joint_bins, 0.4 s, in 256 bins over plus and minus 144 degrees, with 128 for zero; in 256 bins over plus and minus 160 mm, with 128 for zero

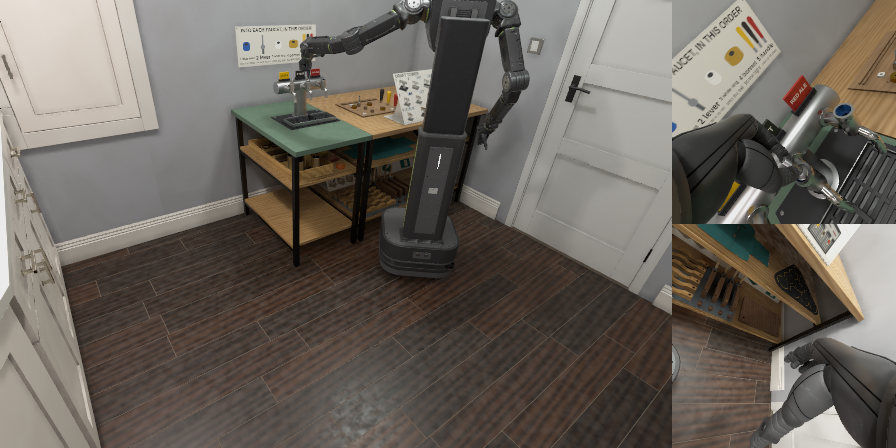R joints -40 14 -1 84 -1 -12 2, 163 -300 721, -7 -18 -98, 99 13 -10, 81, tips 13 -10 103, 18 89 104, 3 90 105, -11 90 102, -24 88 86. L joints -38 55 46 65 91 -48 -39, 269 718 1016, 7 -3 -100, -94 -33 -5, 0, tips 13 -30 104, 14 -46 106, 5 -37 57, -8 -34 51, -18 -34 46. Torso joints 922. Base. Camera -1994 425 1515, 84 3 -55, 7 -100 5

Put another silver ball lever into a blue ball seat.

128 128 128 128 128 128 128 255 128 128 128 128 128 128 128 128 128 128 128 128 128 128 128 128 129 126 128 126 129 129 0 128 128 128 128 128 128 128 128 128 128 128 128 128 128 128 128 128 128 128
